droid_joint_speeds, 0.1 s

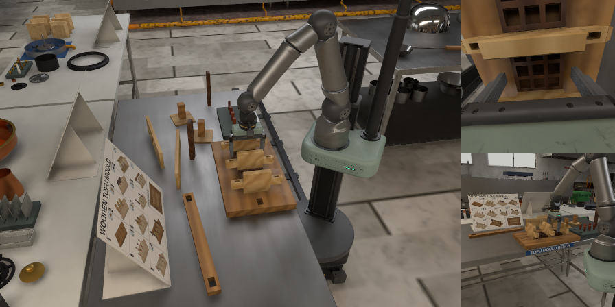R joints 37 14 -5 124 2 41 -79, 337 -264 73, 0 0 -100, 59 -81 0, 110. Torso joints 453. Base. Camera 1421 211 969, -71 -36 -61, -45 90 -1

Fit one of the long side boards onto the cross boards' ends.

[-0.01, 0.01, -0.01, 0.00, 0.01, 0.00, -0.01, 0.00, 0.090, 0.000, 0.000, 0.00]
